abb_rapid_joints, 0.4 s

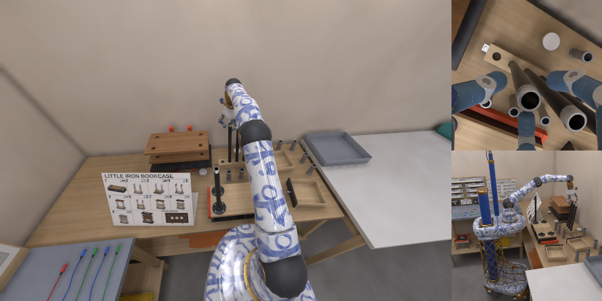R joints -6 52 -5 44 4 72 93, 725 48 1087, 22 1 -98, -1 -100 -1, 43, tips 0 -29 146, 26 15 146, -26 15 146. Torso joints 583. Base. Head -6 46. Camera 20 143 1609, 70 -7 -72, -10 -100 0
MoveAbsJ [-6.0,51.6,-4.8,43.5,3.9,72.3,93.3], vmax, fine, tool0;
g_MoveTo 43.4;
Set_thumb [0.0,-29.5,146.5];
Set_index [25.9,14.7,146.3];
Set_middle [-25.9,14.8,146.5];
Set_torso [582.8];
Set_base [0.0,0.0,0.0];
Set_head [-5.7,45.7];

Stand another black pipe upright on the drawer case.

MoveAbsJ [-6.0,52.0,-4.8,44.4,3.9,70.9,93.2], vmax, fine, tool0;
g_MoveTo 43.5;
Set_thumb [0.0,-29.4,146.5];
Set_index [26.2,14.2,146.2];
Set_middle [-25.8,15.7,146.7];
Set_base [0.2,0.0,0.0];
